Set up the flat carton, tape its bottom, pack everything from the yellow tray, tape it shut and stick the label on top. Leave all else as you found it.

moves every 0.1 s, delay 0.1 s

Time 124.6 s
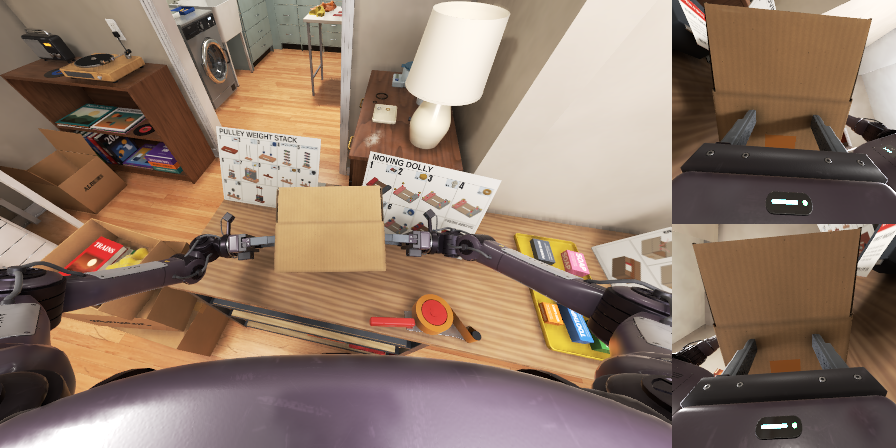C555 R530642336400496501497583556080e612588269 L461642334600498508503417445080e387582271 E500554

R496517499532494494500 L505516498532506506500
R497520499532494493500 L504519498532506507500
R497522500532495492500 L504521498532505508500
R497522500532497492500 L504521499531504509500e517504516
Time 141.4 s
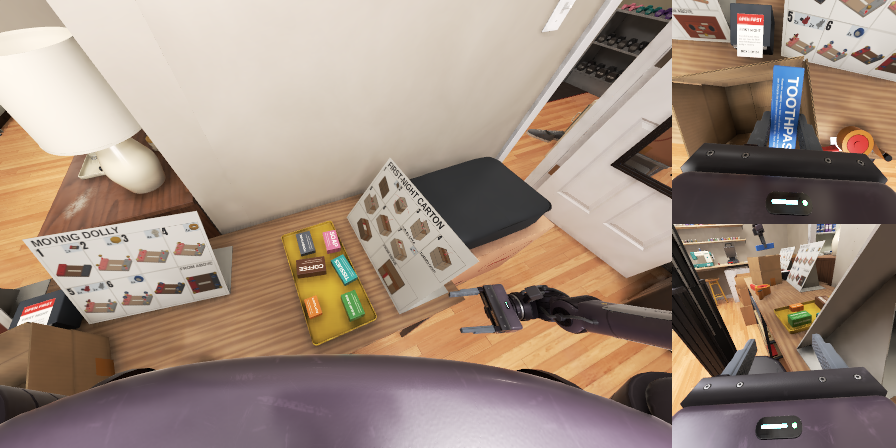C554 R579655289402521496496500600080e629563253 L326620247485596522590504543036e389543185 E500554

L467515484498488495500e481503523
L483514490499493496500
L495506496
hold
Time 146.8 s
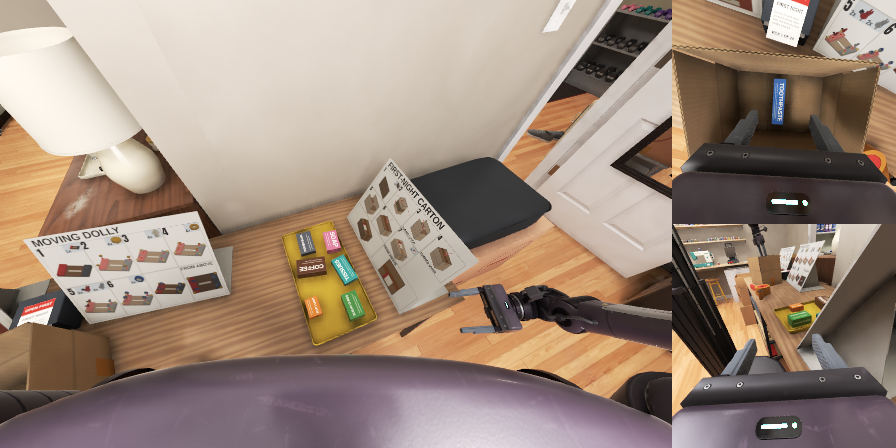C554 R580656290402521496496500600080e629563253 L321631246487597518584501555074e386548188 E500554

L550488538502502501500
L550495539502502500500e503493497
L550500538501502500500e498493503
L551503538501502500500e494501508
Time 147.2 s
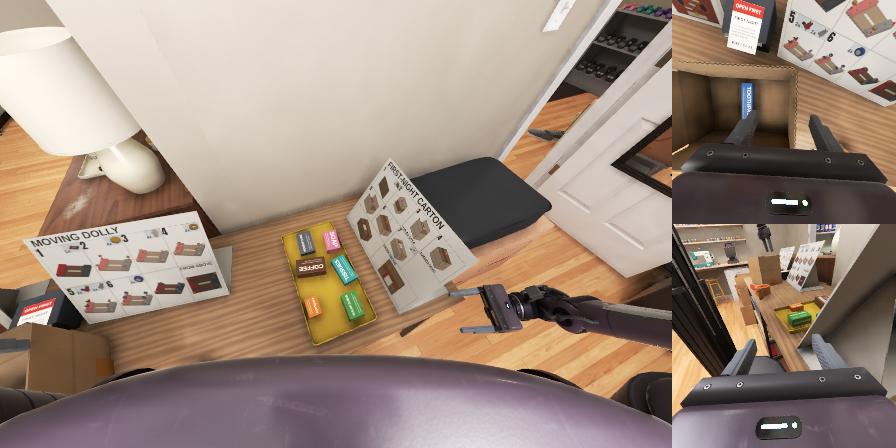C554 R579655289402521496496500600080e629563253 L342627263486597520585502552074e387545186 E500554

L551504538501502499500e490505512
L551506537501502498500e486505518
L550507537500502498500e482505525
L550508536499503498500e479505534
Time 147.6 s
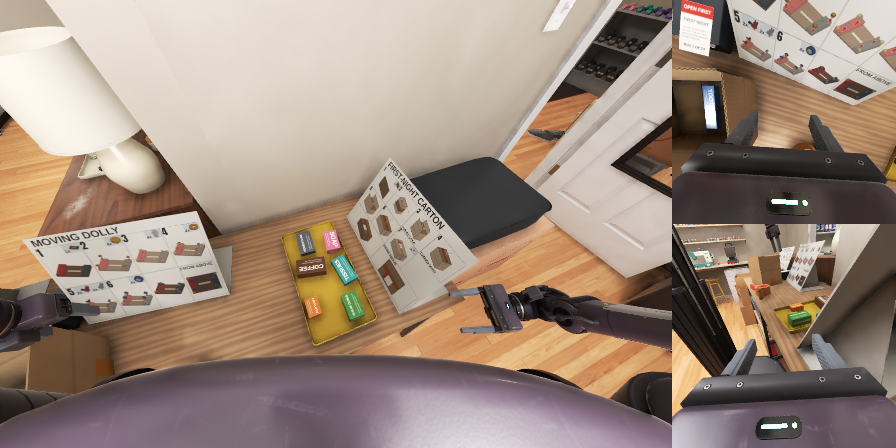C554 R579656289402521496496500600080e629563253 L365630280488597521587500550074e381548194 E500554

L551509537499503498500e477504544
L551510536498503498500e478504551
L550511535497503498500e480505559
L550511535497503498500
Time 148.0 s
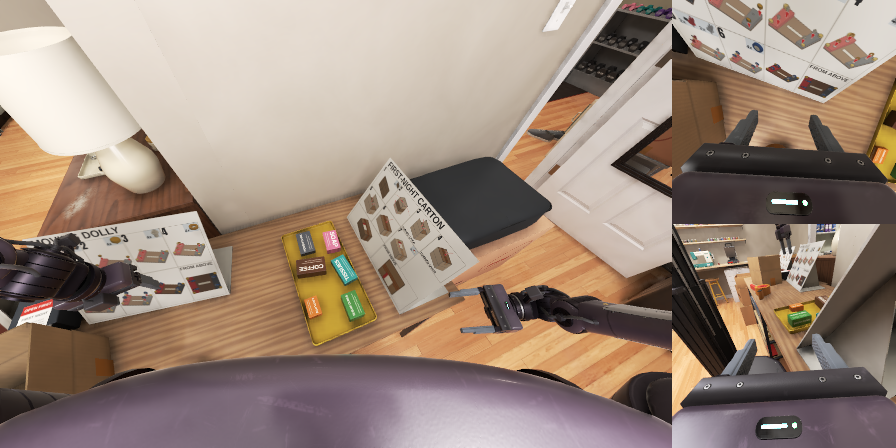C554 R579655289402521496496500600080e629563252 L387635297491598518589500546074e372550216 E500554

L550511535497503498500
L550512535496503498500
L550512536496503499500
L550513535497503499500e515504574
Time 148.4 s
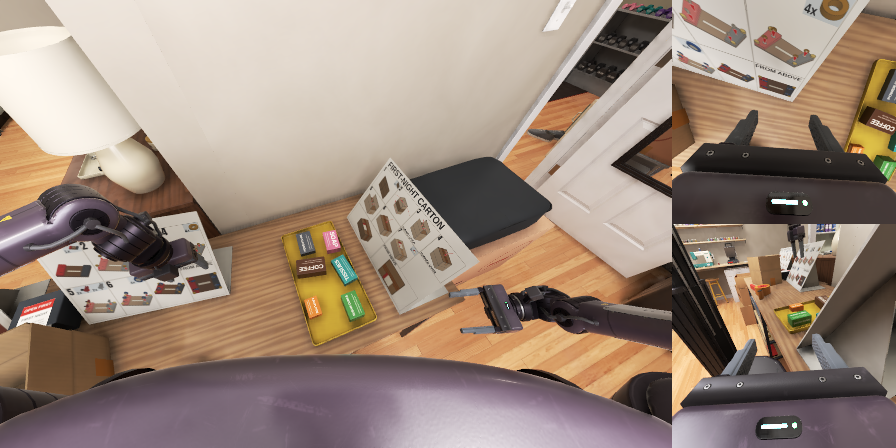C554 R579655289402521496496500600080e629562252 L409640313494599513591500542074e370553248 E500554

L550513535497504498500e522504568
L550513535497504498500e528506564
L550515534497503498500
L549514535497503499500
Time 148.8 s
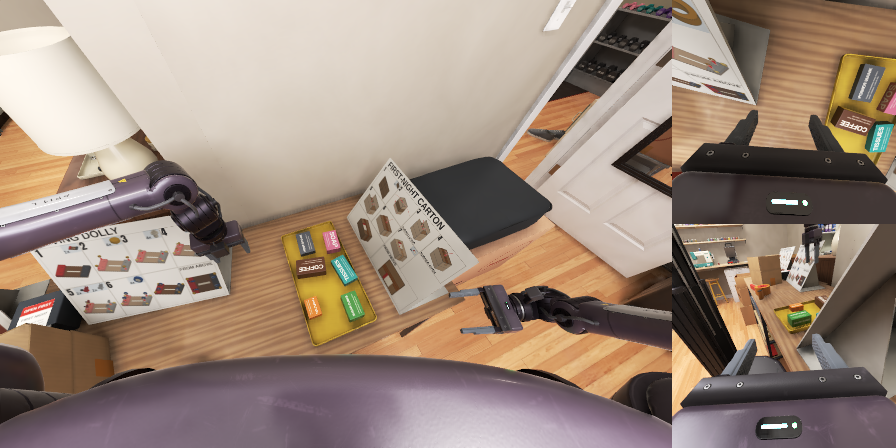C555 R579655289402521496496500600080e629562252 L431647329497600507593500538074e382555276 E500554

L549515535497503499500
L549516534498503498500
L549517534498503498500
L547519534498502499500
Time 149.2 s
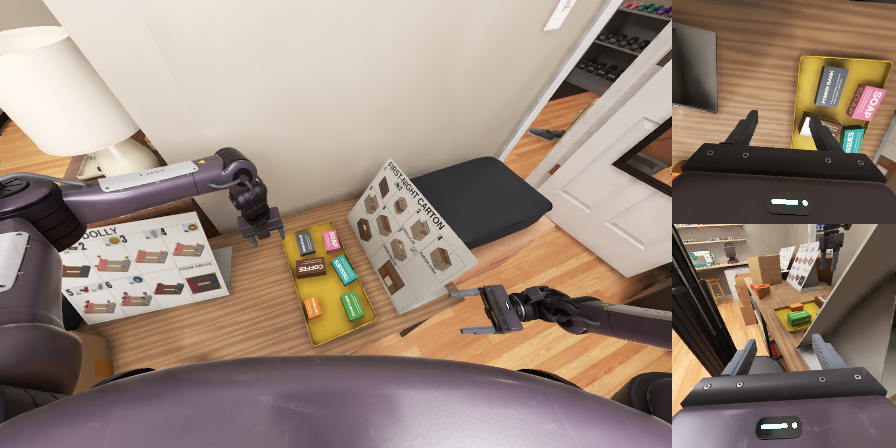C555 R579655289402521496496500600080e629562252 L453654345499600502594500533074e402561296 E500554

L547522534498502499500
L538525528499502499500
L523527517
L510522508500501500500
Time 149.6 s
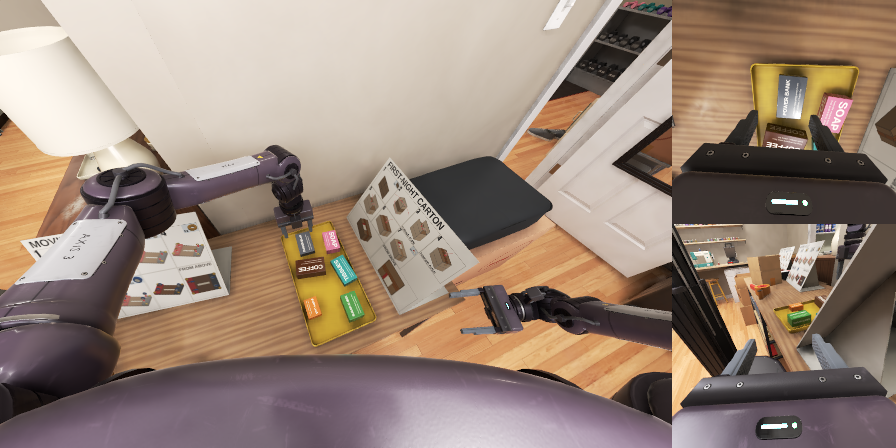C555 R579656288402521496496500600080e628562251 L469665357500600500595500532074e425567304 E500554

L501510502
hold
hold
hold
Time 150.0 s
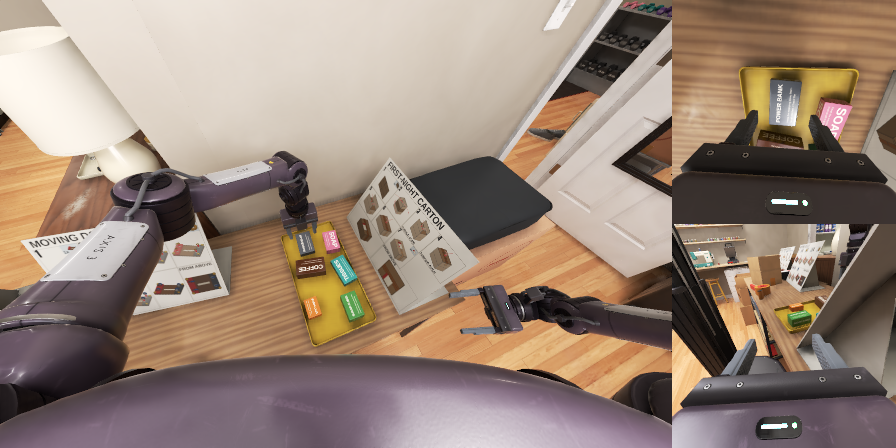C555 R579655288402521496496500600080e629562251 L470668358500600499595500531074e428569305 E500554

hold
hold
L498500498
hold
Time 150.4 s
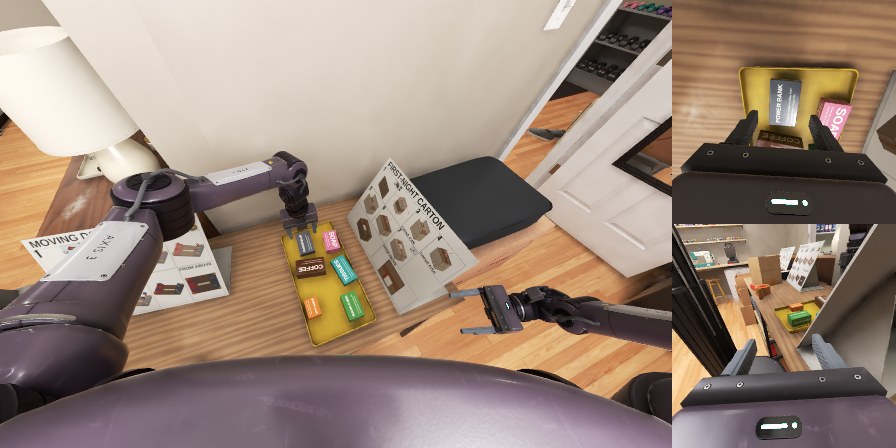C555 R579655288402521496496500600080e628562251 L470668358500600499595500531074e428569305 E500554

hold
hold
L499508499
L499518499501499499500
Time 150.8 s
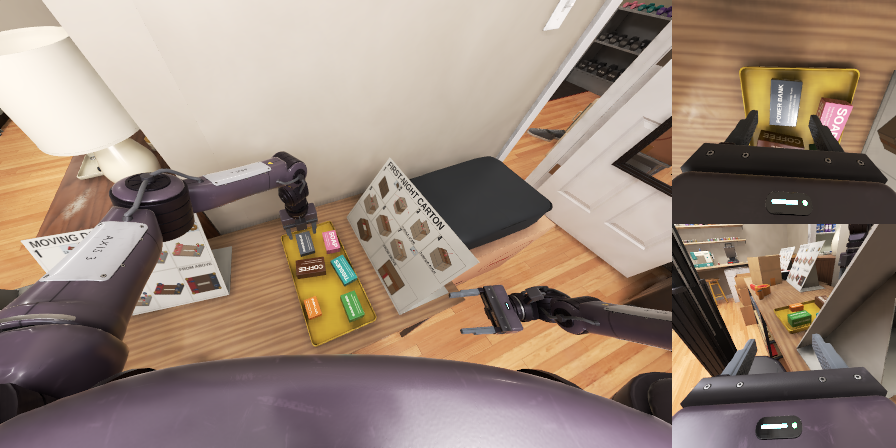C555 R579655289402521496496500600080e629562252 L470670358500600500595500531074e428569305 E500554

L500527499
L500532500
L500529499
L499521499
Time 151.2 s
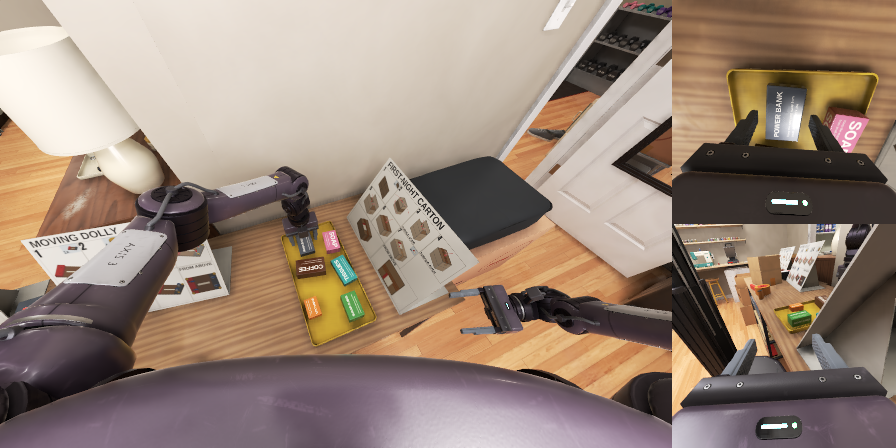C555 R579655288402521496496500600080e629562251 L470683358500600500595500532074e434576304 E500554

L499510499
hold
hold
hold
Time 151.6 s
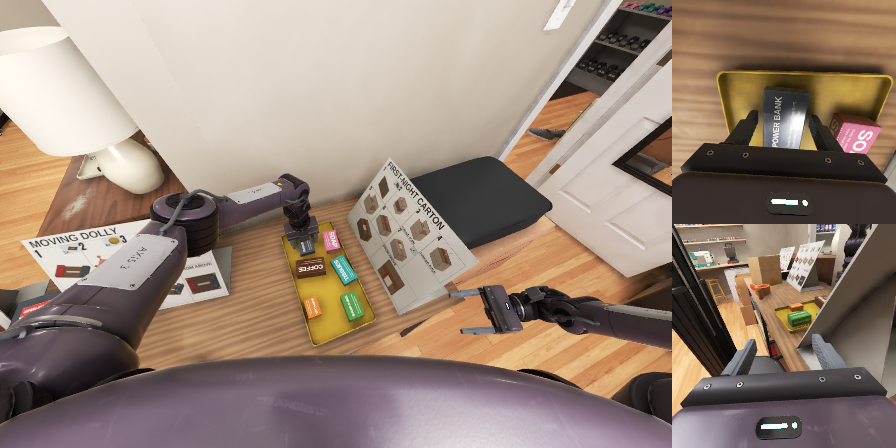C555 R579655288402521496496500600080e629562252 L470686358500600500595499532074e436578303 E500554

hold
L499499498500500500497
hold
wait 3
L499499499500500500497
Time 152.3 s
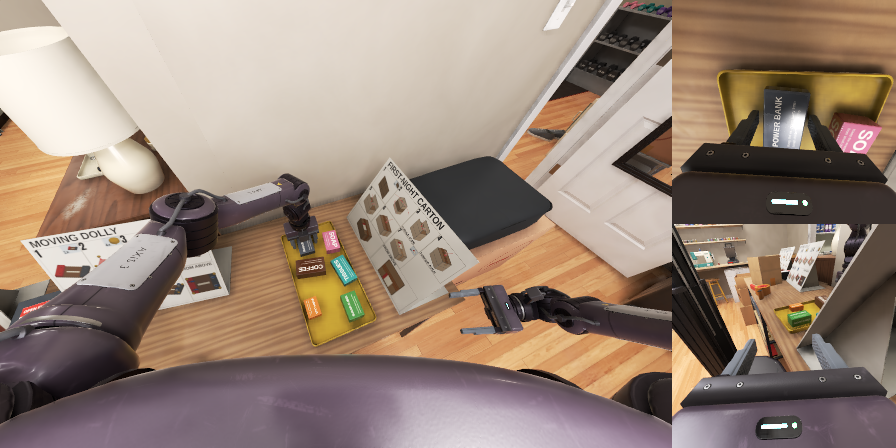C555 R579655288402521496496500600080e629562251 L470686358500600500595500532071e435578303 E500554

hold
L499499498500500500497
hold
L499499499500500500497
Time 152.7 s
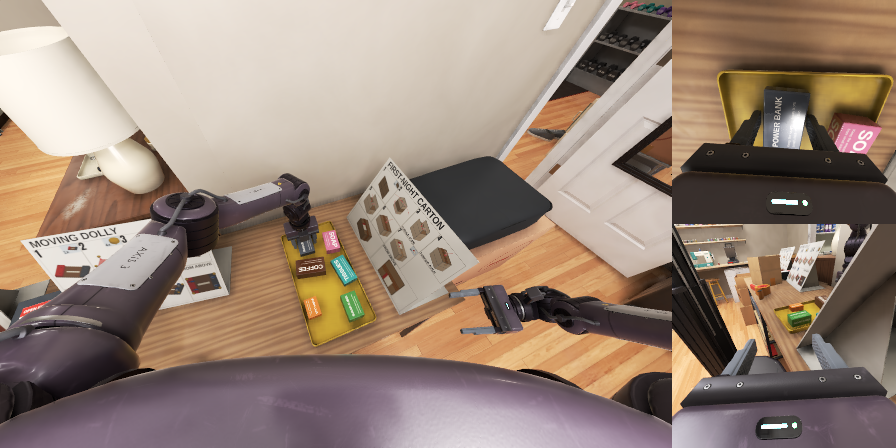C555 R579655288402521496496500600080e628562251 L470686358500600500595500532065e436578303 E500554

hold
L499499498500500500497
L499499498
L499499499501500500497
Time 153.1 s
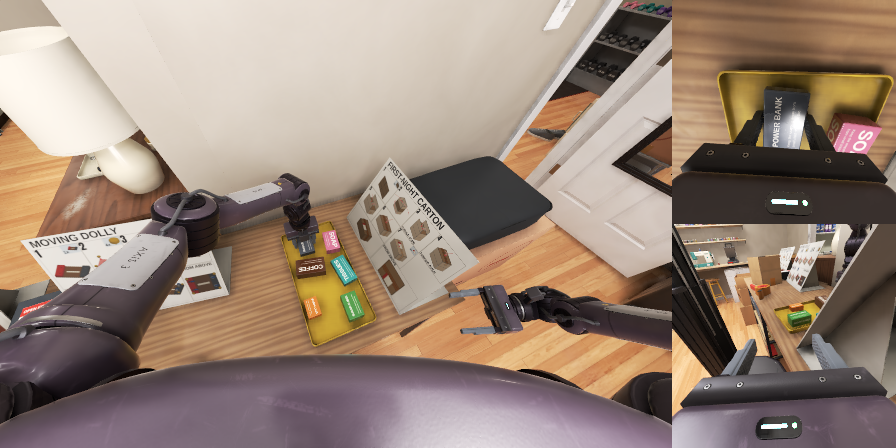C555 R579655288402521496496500600080e628562251 L470686358500600500595500532059e436578303 E500554

hold
L499499499500500500497
hold
hold
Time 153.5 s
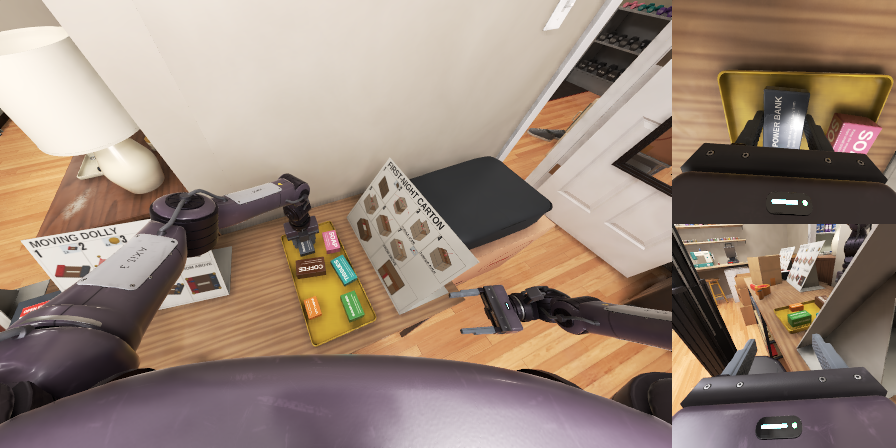C555 R579655289402521496496500600080e629562252 L470686358500600500595500532056e436578303 E500554

L499499498500500499497
hold
L499500498500500500500
hold
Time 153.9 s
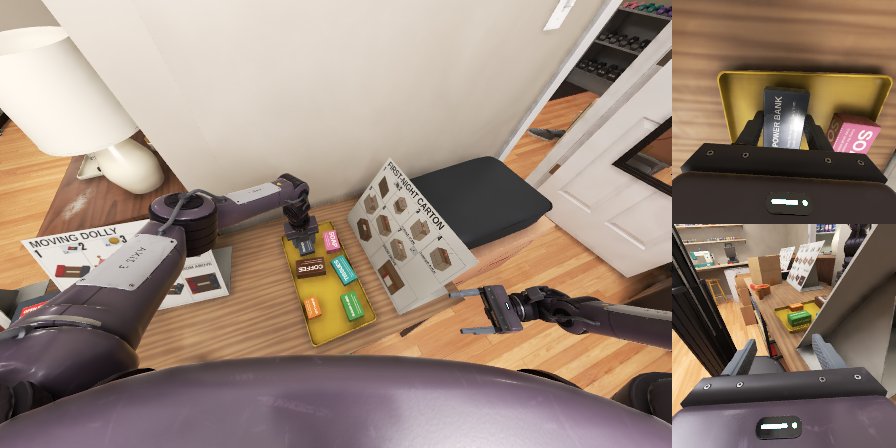C555 R579655288402521496496500600080e629562251 L470686358501600500595499532056e435578303 E500554

hold
hold
L499490498
L499473498
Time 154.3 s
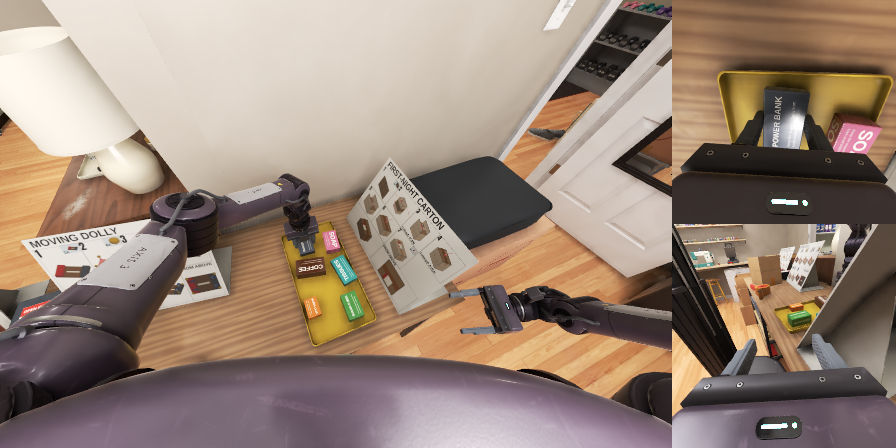C555 R579655289402521496496500600080e628562251 L470685358500600500595500532056e434577303 E500554

L491462493500497498500
L478460481501493496500
L465464472503489494500
L457470467504486493500
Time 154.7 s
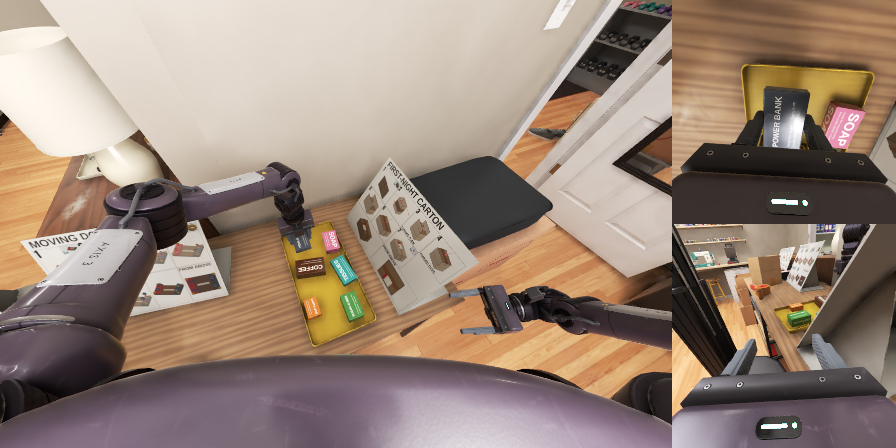C555 R579656288402521496496500600080e628562251 L464670352504600502592496538056e411569298 E500554

L454476463504484492500
L454478462504483492500
L453479462503481492500
L453479463503480492500
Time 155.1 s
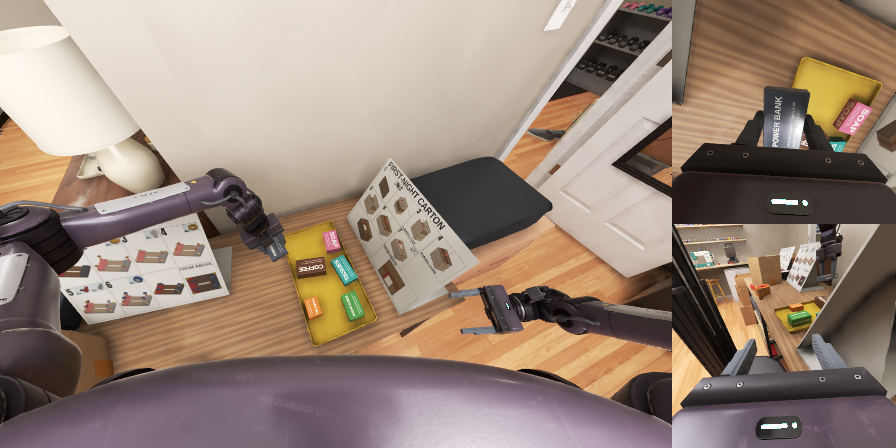C555 R579655289402521496496500600080e629562252 L445659337513598511579482559056e384565276 E500554

L452479463503480493500
L453480463502479494500
L452480463502479495500
L451480462501479495500
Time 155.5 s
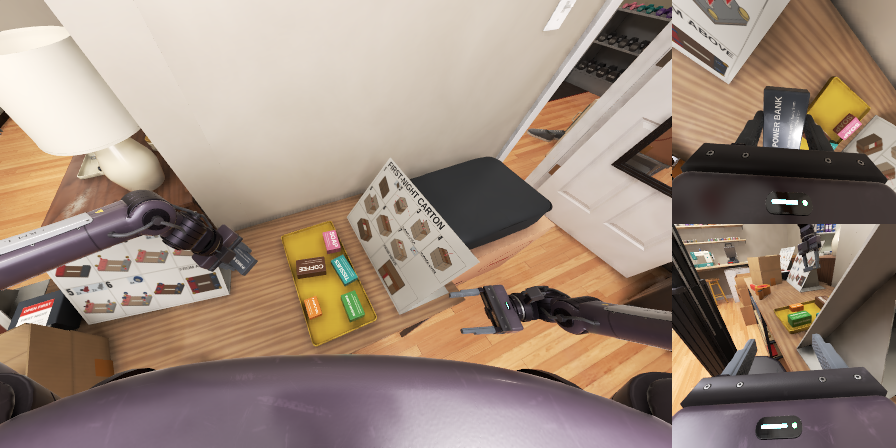C554 R579655289402521496496500600080e629562252 L424650321518596521554473580056e370555246 E500554

L451480462501478495500
L451480462500478496500
L451480462499479497500
L451481463498480498500
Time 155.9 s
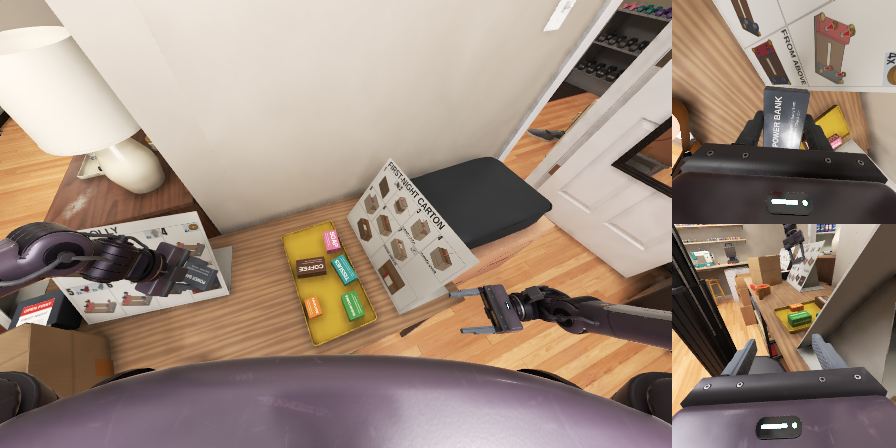C554 R579655289402521496496500600080e629562252 L402641304516595528523469592056e372543217 E500554

L450482462497481498500e516485454
L450482461496482499500
L450483461496482499500
L450484460495482500500
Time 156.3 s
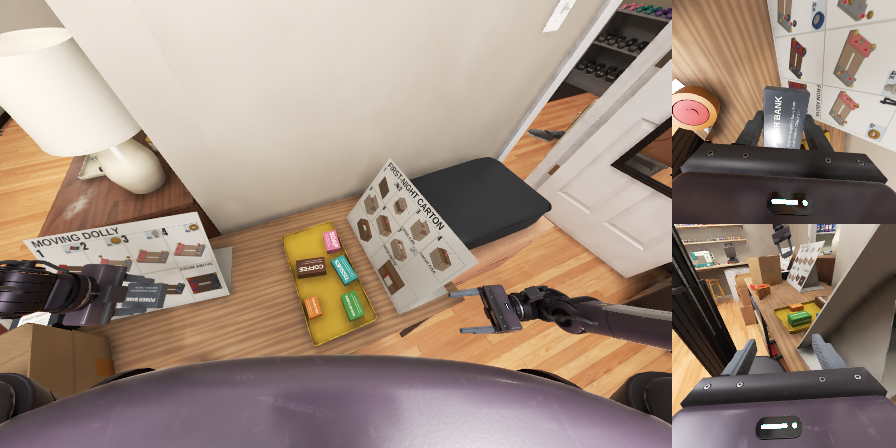C554 R579656289402521496496500600080e629563253 L380634288510596527494473596056e380537199 E500554

L450484460493483500500
L450485460492484500500e509492490
L449487460492485501500
L449488459491485501500
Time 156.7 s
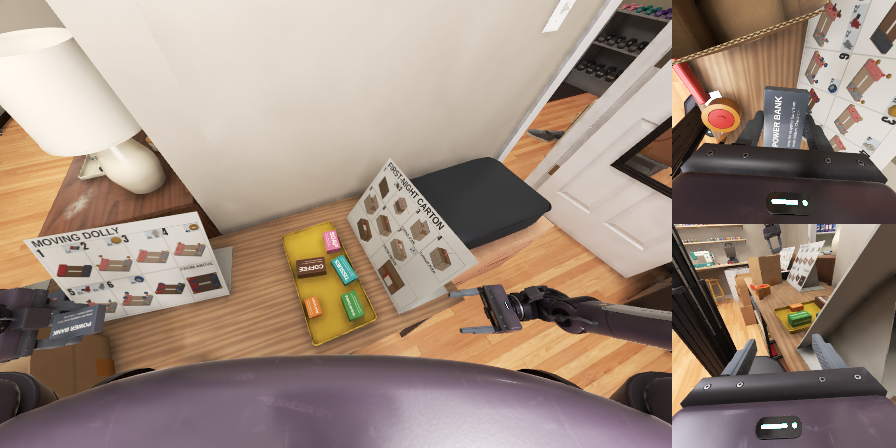C554 R579656289402521496496500600080e629563253 L358627270504598519469483594056e384532194 E500554

L448491459490486501500
L448495459490487501500
L455501464492489501500
L467510473494491501500
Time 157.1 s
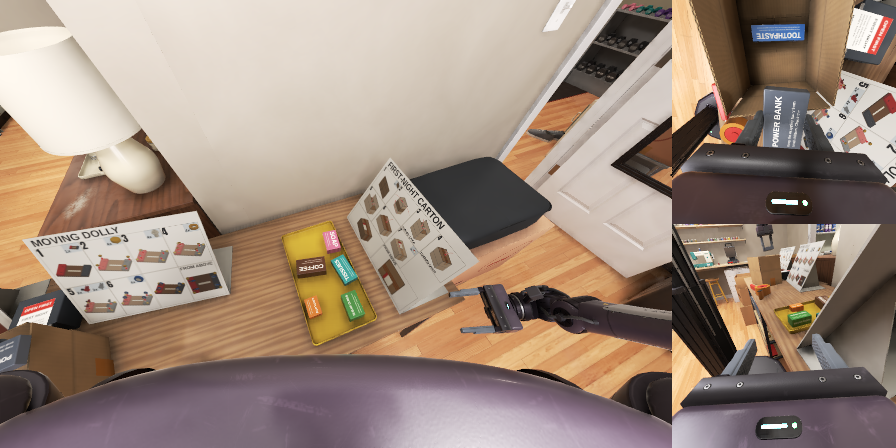C554 R579655289402521496496500600080e629563253 L336624252501600505450496587056e382528199 E500554

L480512484496494501500e491508511
L492506493
L499501498499500500500
hold
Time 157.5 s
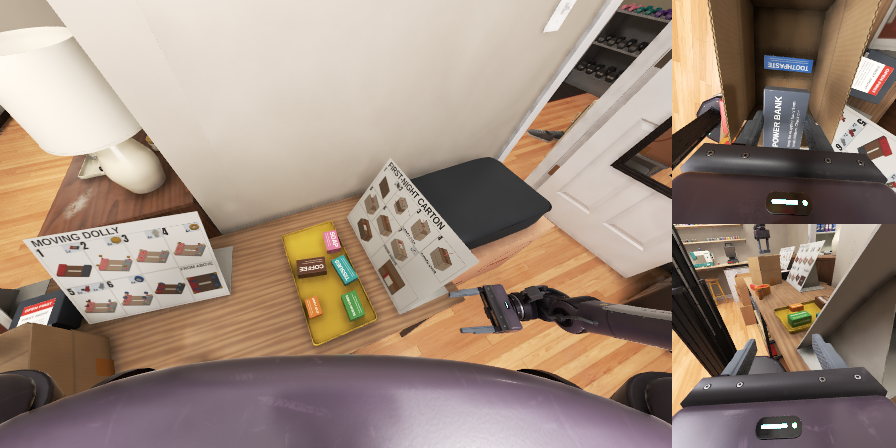C554 R580656289402521496496500600080e630563253 L328628246501600501444500583056e381530202 E500554

hold
L503511501500501501500
L504526503
L503540504
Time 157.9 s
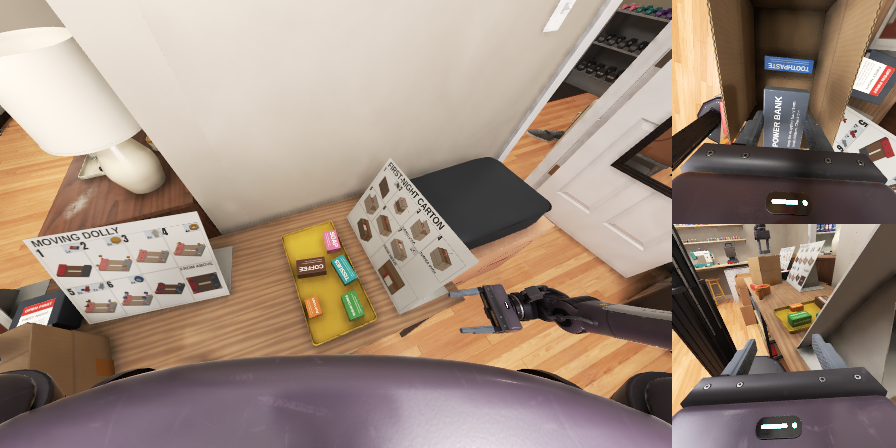C554 R579656289402521496496500600080e629563253 L329632247500600500445500584056e379532203 E500554

L502550502500500501500
L502554501
L503553500
L503553500e490522521
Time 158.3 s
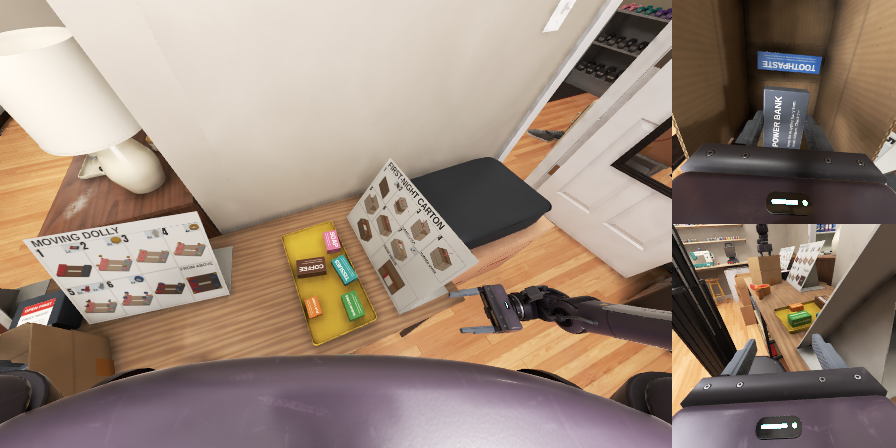C554 R580656289402521496496500600080e629563253 L330655248500600500445500584056e374540211 E500554

L503552501
L503548501
L502541500
L501529500
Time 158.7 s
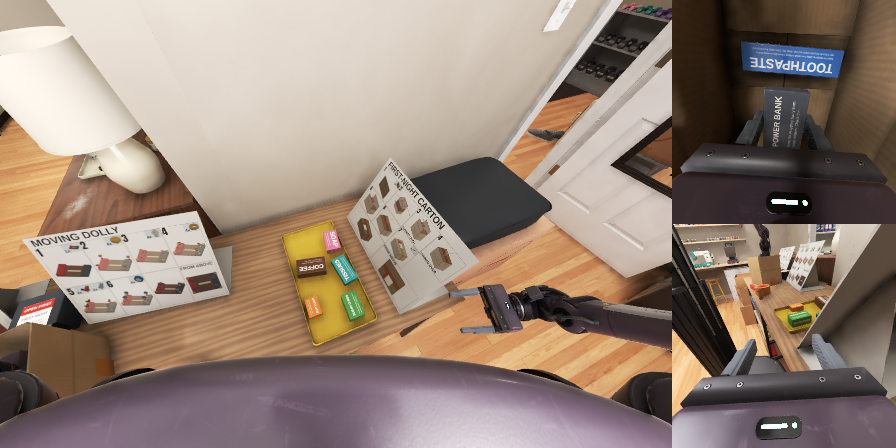C554 R580655289402521496496500600080e629563253 L331677249500600500445500584056e370549224 E500554

L502518500
L502508499
L501501498
hold
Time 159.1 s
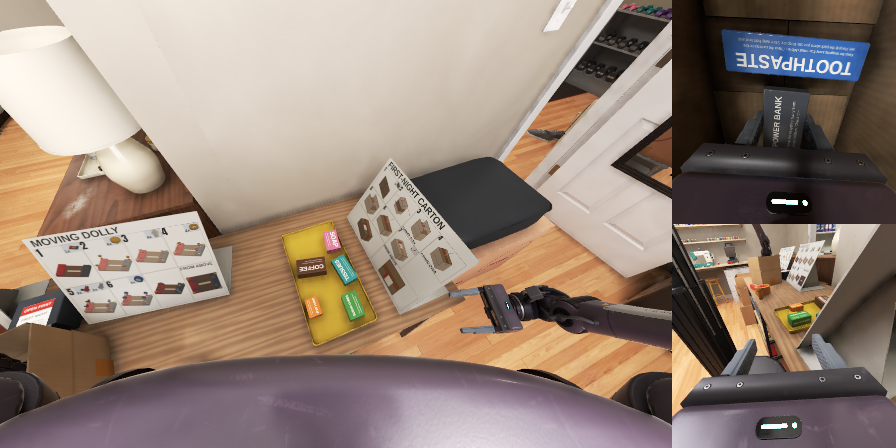C554 R580655289402521496496500600080e629563252 L331685249500600500445500584056e370552228 E500554

hold
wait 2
L501499500
L502499500
hold
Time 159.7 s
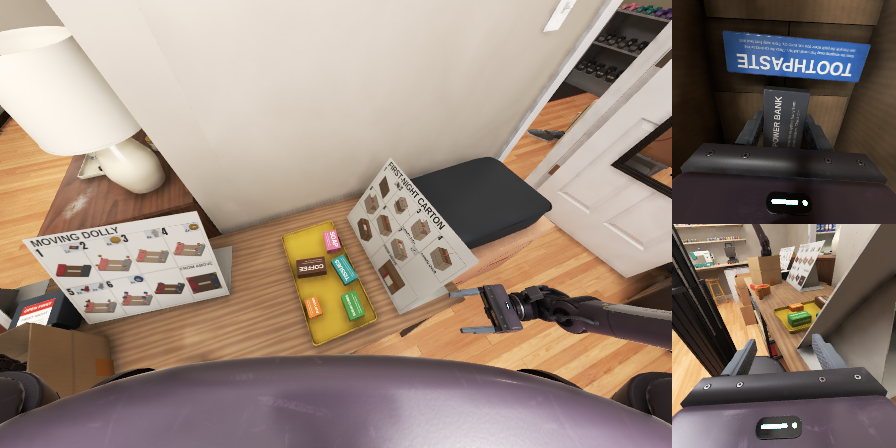C554 R580655289402521496496500600080e629563252 L331685249499600500445500584056e370552228 E500554

hold
hold
L501499500500500500518e499498503
Le500498503
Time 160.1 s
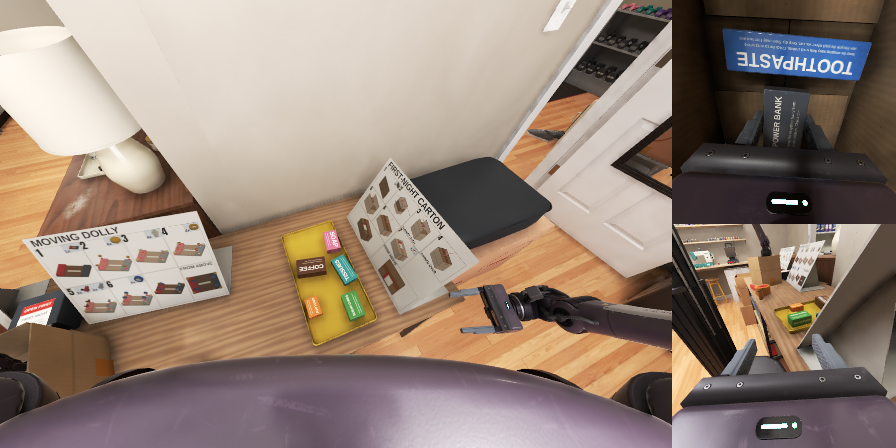C554 R580655289402521496496500600080e629563253 L331685249499600500445500584056e370552229 E500554

hold
hold
hold
hold
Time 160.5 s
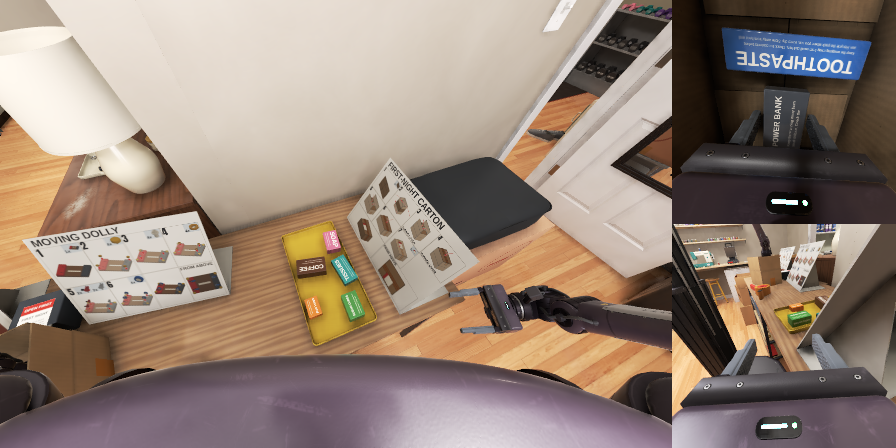C554 R579656289402521496496500600080e629563253 L331685249499600500445500584074e370551229 E500554

L500499499
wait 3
L501491499
L501476499e502484483
L500459499e505475473
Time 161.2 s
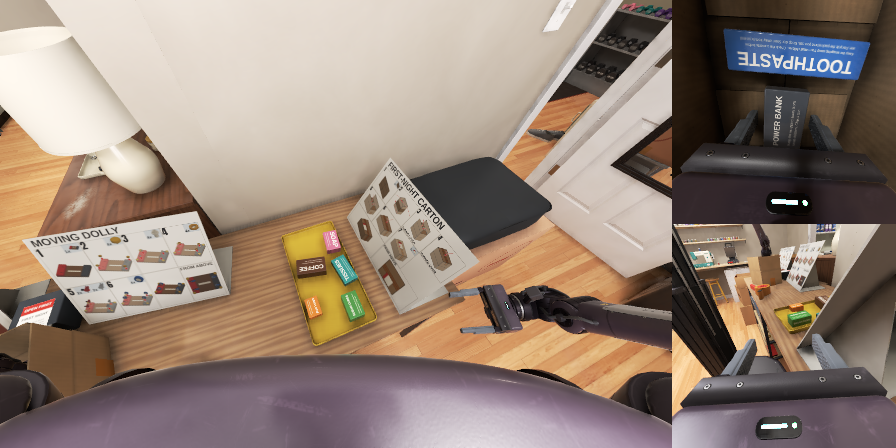C554 R580656289402521496496500600080e629563252 L332682249499600500445500584074e370548225 E500554

L501446498e508471468
L501438499e511473466
L501435499
L502436500501501499500
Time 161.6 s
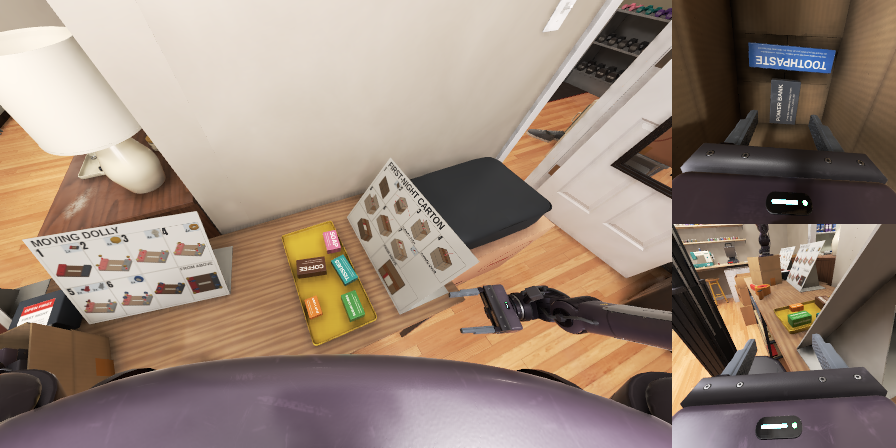C554 R579655289402521496496500600080e629563253 L331658249499600500445499584074e375536211 E500554

L504438501
L517449507502501498500
L538466517504502497500
L552483525505503496500e511497481
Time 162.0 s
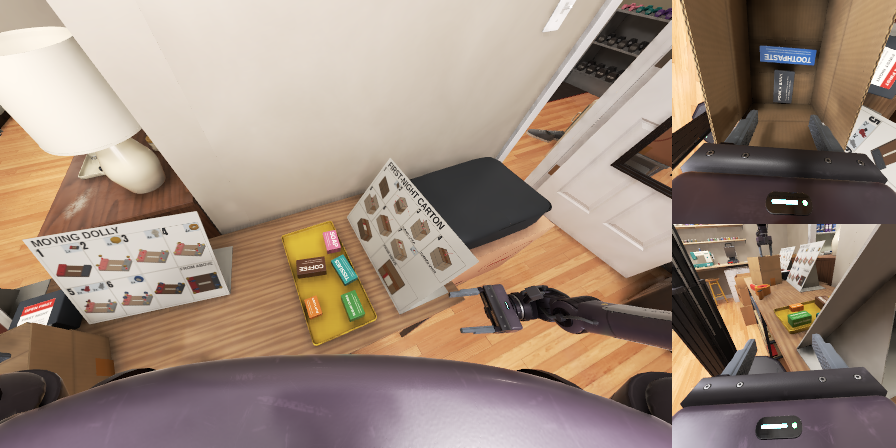C554 R579656289402521496496500600080e629563253 L337633252500600503447498585074e382526201 E500554

L557495529506503495500
L558503530505503495500
L557507531505504496500
L557510531504504496500
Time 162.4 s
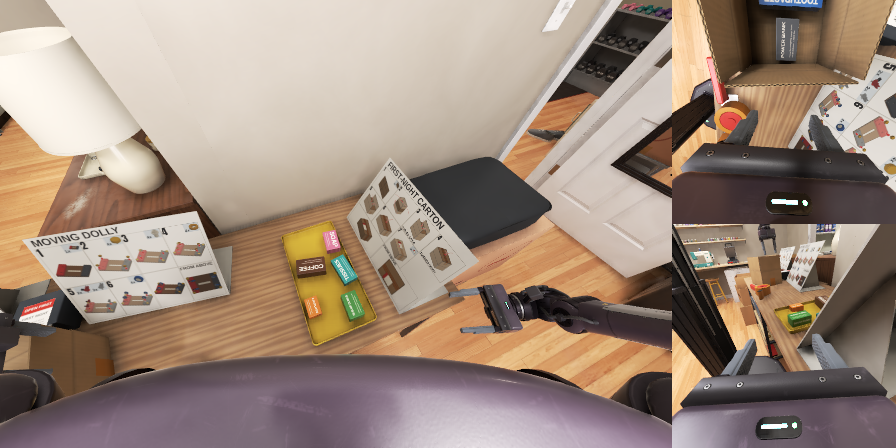C554 R579655289402521496496500600080e629563253 L361632265506599510451494587074e383528198 E500554

L556511530503504496500e489514511
L555511530502505497500e485517518
L554512530501505498500e483517526
L554513530500505498500e481519535
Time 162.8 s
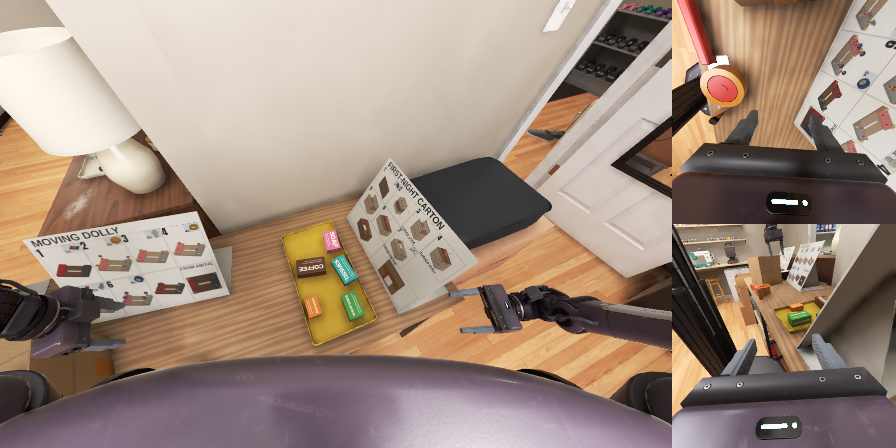C554 R579656289402521496496500600080e629563253 L386637279511598513457493590074e377535206 E500554

L554513529500505499500e482523543
L553513530499505500500e483527550
L553514529498505501500
L553513530498505501500
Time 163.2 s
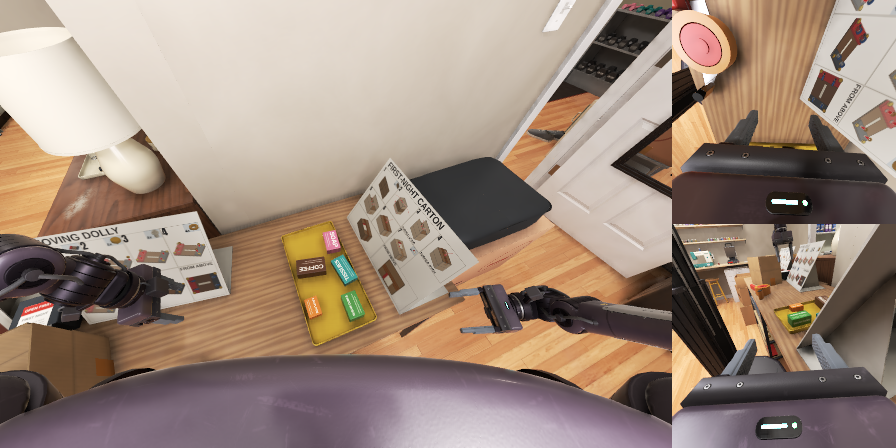C554 R579656289402521496496500600080e629563253 L409643293513599511463495593074e370547228 E500554

L553513529498505501500
L553513529497505502500
L553513529497505503500e521531573
L553512529498505503500
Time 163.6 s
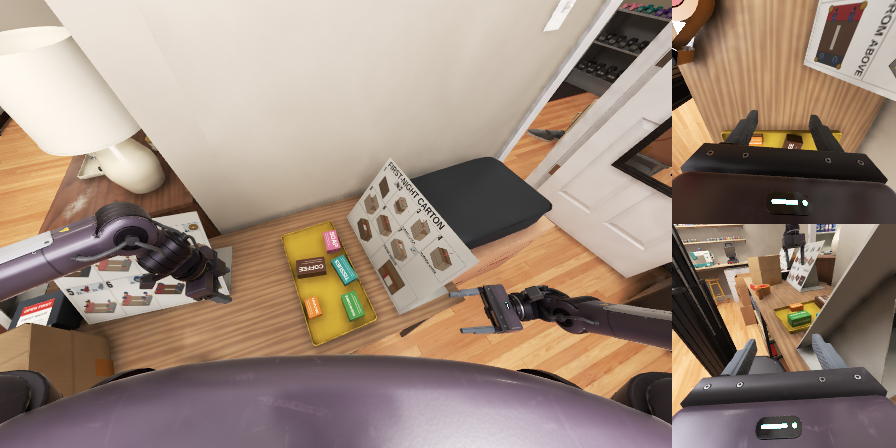C554 R579655289402521496496500600080e629562252 L433649306511599506471498596074e374562259 E500554

L553512529499505503500e538520566
L554513528499505502500e545507564
L553512529499505503500e550498560
L552513528499504503500e556498553
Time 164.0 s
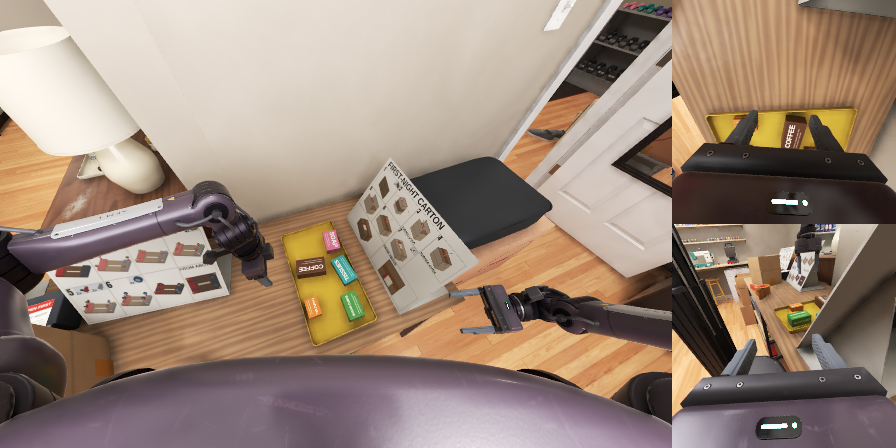C555 R579656289402521496496500600080e629563252 L456655319507600502478499598074e393566286 E500554

L553515527499504504500e562499546
L544518522500503504500e556503533
L528523514500502503500
L513520506500502502500
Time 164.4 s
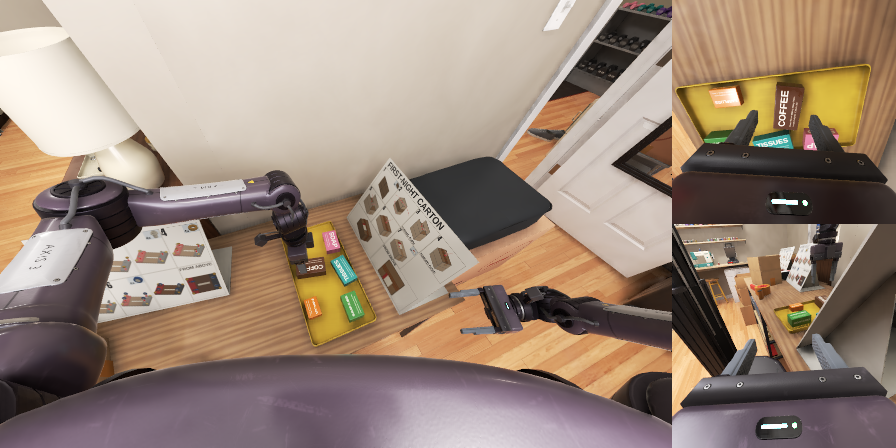C555 R579656289402521496496500600080e628562251 L476663330501600500483500599074e415568301 E500554

L504509501
hold
hold
hold
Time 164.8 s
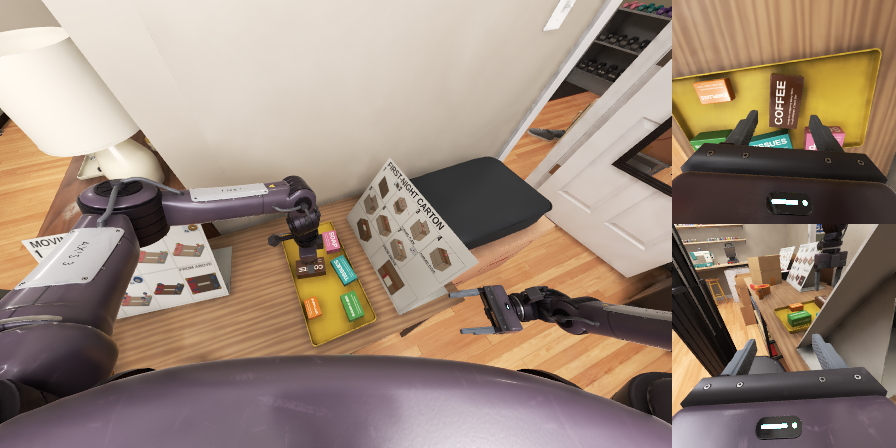C555 R579656289402521496496500600080e629562252 L479667332499600500484500599074e418569302 E500554

hold
hold
L498499498
hold
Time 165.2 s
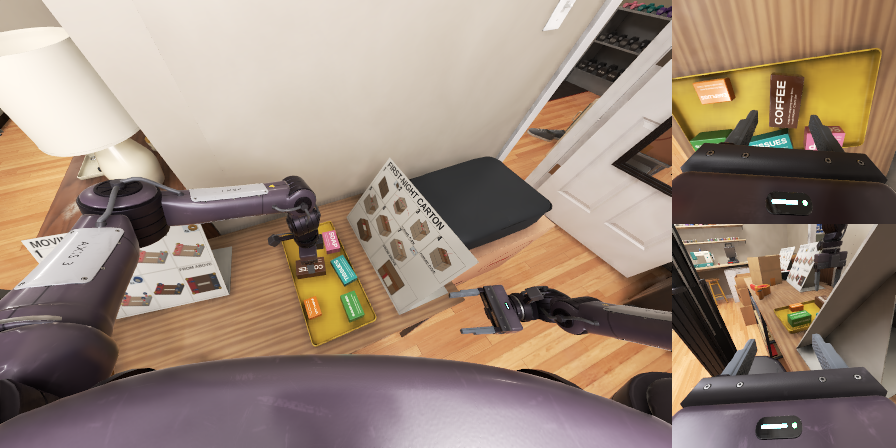C555 R579656289402521496496500600080e628562252 L479667332499600500484500599074e418569302 E500554

hold
hold
L497508500
L495517501500499499500
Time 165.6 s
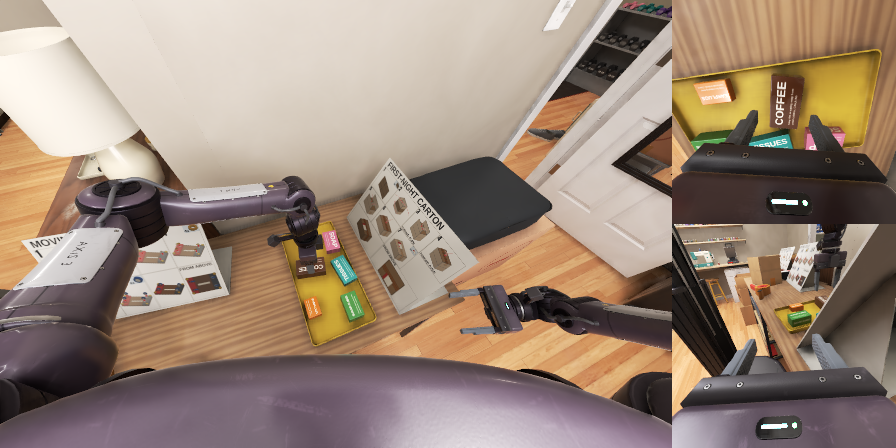C555 R579656289402521496496500600080e629562252 L479667332499600500484500599074e418570302 E500554

L496527500
L497533500
L499529500
L499520500
